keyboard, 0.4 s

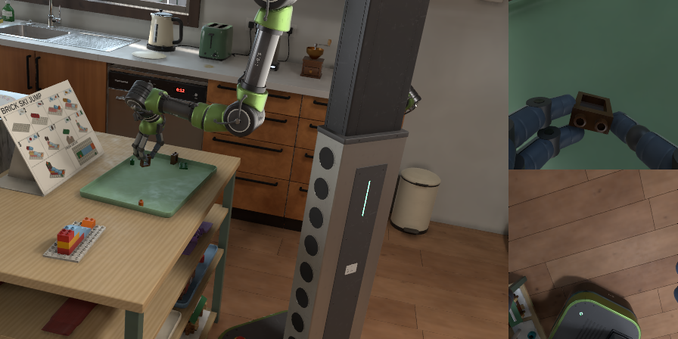R 609 716 2171, 3 100 6, 92 0 -39, 126, tips 0 -75 146, 12 74 147, -12 74 147. L -280 703 1747, -12 99 7, 64 2 77, 22, tips 0 21 145, 12 -22 147, -12 -14 145. Base. Camera 814, 4 38 93, 99 -12 0

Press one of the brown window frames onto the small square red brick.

L> a26 r18 s100 i7 q27 j7 x17 thumb 0 -2 -1 index 0 3 -2 middle 0 2 -1
